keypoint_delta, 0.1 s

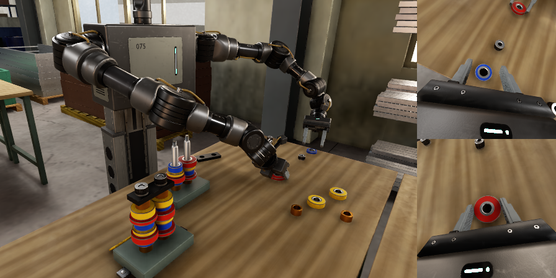R 261 500 925, 46 67 58, 78 0 -62, 59. L 462 471 1152, -30 67 -69, -92 0 40, 62. Base. Camera 518, 1 37 93, 100 -2 0

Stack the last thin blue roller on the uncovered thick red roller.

R498489500508501494492500506 L500500500 B500500500
